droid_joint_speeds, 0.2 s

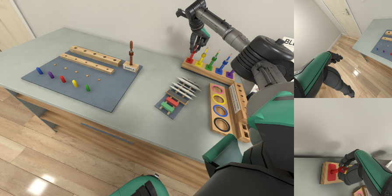R joints 98 62 -77 55 44 -94 73, 550 -647 916, -13 -2 -99, 6 -100 1, 14, tips 15 32 124, 24 61 125, 6 63 125, -10 41 59, -21 40 53. L joints 147 49 -79 82 84 -114 45, 485 287 1289, 0 0 -100, -95 -30 0, 96, tips 15 12 123, 21 -106 124, 4 -106 125, -13 -107 122, -28 -104 102. Torso joints 173. Base. Head -32 39. Camera 165 -46 1212, 50 -42 -76, -52 -84 12

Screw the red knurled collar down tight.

[0.10, -0.52, 0.05, -0.88, -0.17, -0.30, 0.38, 1.00, 0.000, 0.000, 0.000, 0.000, 0.000, 0.000, 0.000, 0.000, 0.000, 0.000, 0.000, 0.000, 0.000, 0.000, 0.000, 0.00, 0.00, 0.00, 0.00, 0.00, 0.00, 0.00, 0.00, 0.000, 0.000, 0.000, 0.000, 0.000, 0.000, 0.000, 0.000, 0.000, 0.000, 0.000, 0.000, 0.000, 0.000, 0.000, 0.000, 0.000, 0.000, 0.00, 0.00, 0.00]
